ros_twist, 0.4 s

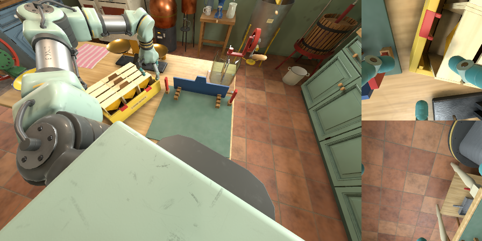R 291 -459 1137, 0 0 -100, 0 100 0, 142, tips 0 -82 147, 71 41 147, -71 41 147. L 482 481 952, 2 7 -100, -65 75 4, 74, tips 0 45 147, 39 -23 147, -39 -22 146. Base. Head 32 59. Camera 81 36 1401, 43 27 -86, 53 -85 0

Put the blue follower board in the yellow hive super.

right_twist: {linear: {x: 0.000, y: 0.000, z: 0.000}, angular: {x: 0.00, y: 0.00, z: 0.00}}
right_gripper: {position: 0.142}
right_thumb: {thumb_x: 0.000, thumb_y: 0.000, thumb_z: 0.000}
right_index: {index_x: 0.000, index_y: 0.000, index_z: 0.000}
right_middle: {middle_x: 0.000, middle_y: 0.000, middle_z: 0.000}
left_twist: {linear: {x: 0.110, y: -0.181, z: 0.015}, angular: {x: -0.04, y: 0.04, z: -0.70}}
left_gripper: {position: 0.074}
left_thumb: {thumb_x: 0.000, thumb_y: 0.000, thumb_z: 0.000}
left_index: {index_x: 0.000, index_y: 0.000, index_z: 0.000}
left_middle: {middle_x: 0.000, middle_y: 0.000, middle_z: 0.000}
cmd_vel: {linear: {x: 0.000, y: 0.000}, angular: {z: 0.000}}
head: {pan: 0.00, tilt: 0.00}
